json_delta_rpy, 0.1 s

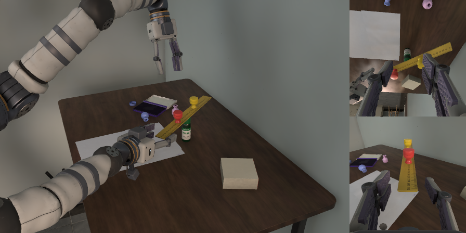R 367 396 100, 13 97 -23, 99 -13 0, 62. L 300 616 217, 27 -21 -94, 62 79 0, 52. Camera 704 -320 589, -33 81 -48, 93 38 -1

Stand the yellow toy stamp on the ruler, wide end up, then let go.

{"right": {"position": {"x": -0.1, "y": -5.3, "z": 2.9}}}
